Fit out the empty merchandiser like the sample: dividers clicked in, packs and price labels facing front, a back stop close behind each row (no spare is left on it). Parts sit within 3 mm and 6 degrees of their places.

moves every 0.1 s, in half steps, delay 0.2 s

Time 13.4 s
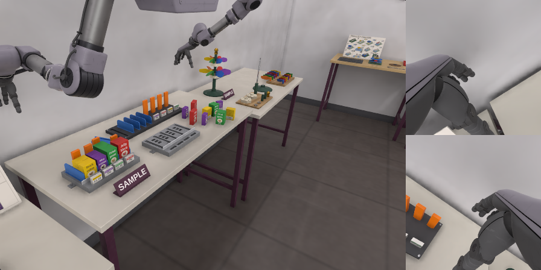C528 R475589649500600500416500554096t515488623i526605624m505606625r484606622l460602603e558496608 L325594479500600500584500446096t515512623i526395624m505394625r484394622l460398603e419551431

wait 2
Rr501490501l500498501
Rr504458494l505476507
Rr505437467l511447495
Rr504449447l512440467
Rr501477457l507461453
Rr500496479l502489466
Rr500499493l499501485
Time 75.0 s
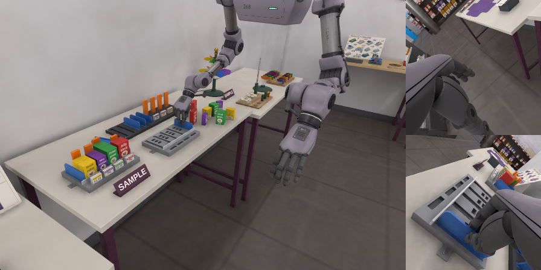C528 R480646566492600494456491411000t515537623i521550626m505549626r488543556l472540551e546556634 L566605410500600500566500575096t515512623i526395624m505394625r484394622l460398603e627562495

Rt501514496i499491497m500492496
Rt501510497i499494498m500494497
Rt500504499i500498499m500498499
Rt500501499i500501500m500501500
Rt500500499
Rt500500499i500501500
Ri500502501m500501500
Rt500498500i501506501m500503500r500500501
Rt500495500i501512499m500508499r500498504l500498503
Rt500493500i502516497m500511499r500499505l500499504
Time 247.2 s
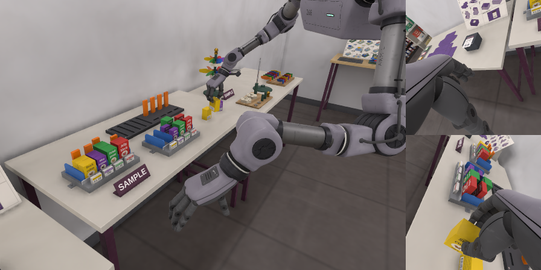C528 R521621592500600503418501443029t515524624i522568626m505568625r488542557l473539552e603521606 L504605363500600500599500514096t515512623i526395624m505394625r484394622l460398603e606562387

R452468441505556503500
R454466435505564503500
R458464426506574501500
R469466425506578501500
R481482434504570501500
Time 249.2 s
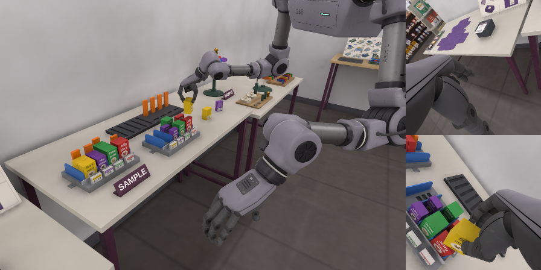C528 R485609552502600508402500520029t516524624i522568626m505568625r488543556l472540551e587564565 L525605356500600500594500534096t515512623i526395624m505394625r484394622l460398603e620562401

B503480544
B502487528
B501495513
hold
hold
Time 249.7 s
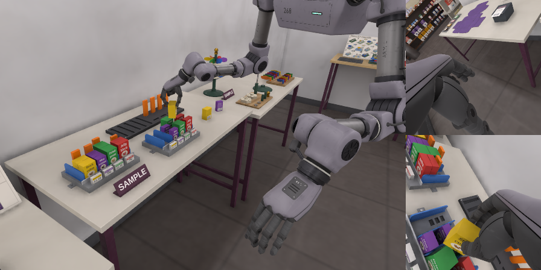C528 R468609539501600509400500501029t516524624i522568626m505568625r488543556l472540551e566564570 L545605354500600500586500551096t515512623i526395624m505394625r484394622l460398603e630562416

R500500500
hold
hold
hold
hold
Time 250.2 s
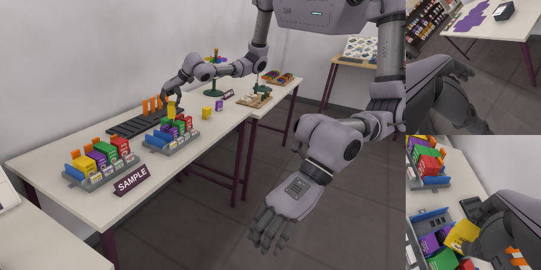C528 R468609538500600508400500501029t516524624i522568626m505568625r488543556l472540551e566564570 L545605354500600500586500551096t515512623i526395624m505394625r484394622l460398603e630562416

R492498477500518500500t500511498
R483498453503538500500
R475516422503558500500
R472536413504568498500
R477544426504556498500
R483540448503538500500
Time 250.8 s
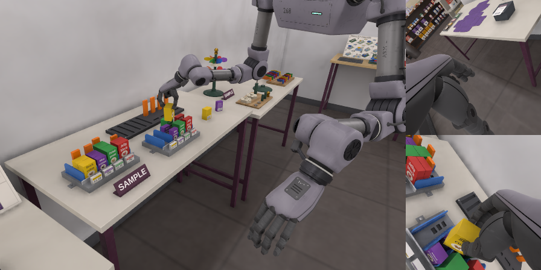C528 R465611530503600509403501526029t515524624i522568626m505568625r488543556l472540551e563568551 L545605354500600500586500551096t515512623i526395624m505394625r484394622l460398603e630562416

R492526477502518501500
hold
hold
R500500500500500500500
R500500500
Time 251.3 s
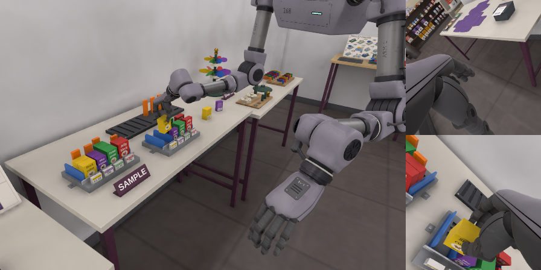C528 R462619518506599509415500553029t515524624i522568626m505568625r488543556l472540551e555567532 L545605354500600500586500551096t515512623i526395624m505394625r484394622l460398603e630562416

R500500500
R499506502
R500512503500502500500
R502516501
R500518500499502502500
R500524503
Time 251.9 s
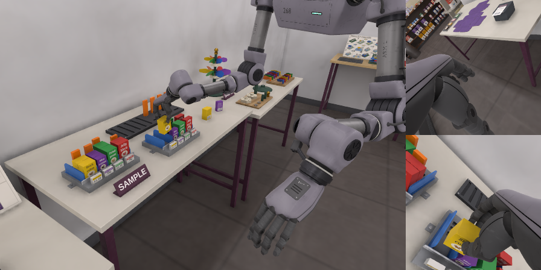C528 R462620518506599509416500554029t515524624i522568626m505568625r488543556l472540551e555567532 L545605354500600500586500551096t515512623i526395624m505394625r484394622l460398603e630562416

R502530504
R502524504t502511498
R500514500
R496508495
R496504492
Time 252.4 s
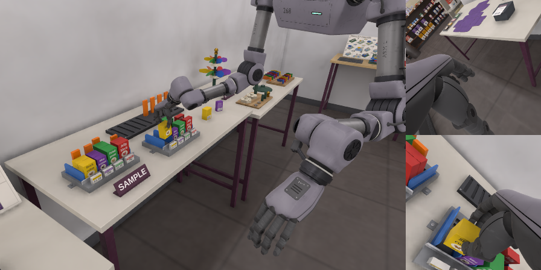C528 R462626519506599509416500555029t515524624i522568626m505568625r488543556l472540551e555568533 L545605354500600500586500551096t515512623i526395624m505394625r484394622l460398603e630562416

R498508499495500504500
R502518507491500506500
R508528513487500508500
R507532510487500508500
R507532508491500506500
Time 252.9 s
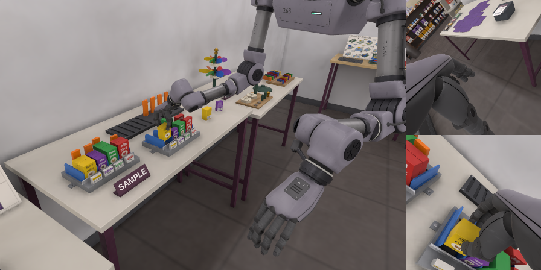C528 R462629519504600506416500555029t516524624i522568626m505568625r488543556l472540551e555568534 L545605354500600500586500551096t515512623i526395624m505394625r484394622l460398603e630562416

R503530502
R501520498
R500512497
R500506500
hold
